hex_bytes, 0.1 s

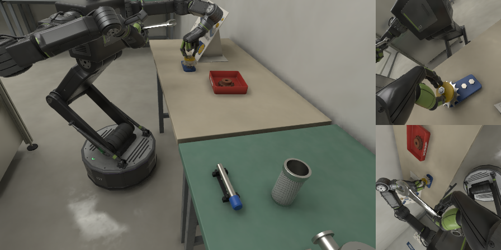R -167 222 890, 9 -15 98, 33 94 11, 1, tips 15 38 124, 24 55 126, 6 54 125, -10 43 55, -22 42 50. L 28 390 1100, 0 100 0, 97 0 24, 26, tips 16 -26 125, 24 -67 126, 6 -67 125, -10 -43 57, -22 -41 52. Base. Camera 1325, 3 61 79, 100 -4 0

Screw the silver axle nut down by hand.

801800809800800800FFF8008008008008008008008008008008008008008008008088007FE806808565B458047E38077F381C80580080080080080781D807809816800800800
